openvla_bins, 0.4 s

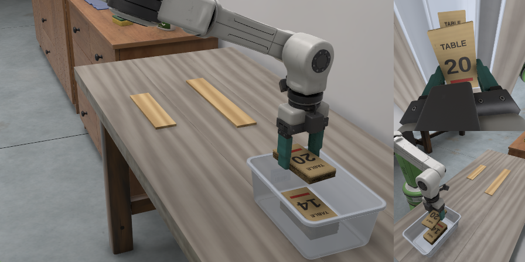R 214 56 1170, -1 90 44, -88 20 -42, 66. Base. Camera 1498, 0 -90 -44

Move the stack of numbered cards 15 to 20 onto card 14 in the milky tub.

145 140 104 129 144 135 137 128 128 128
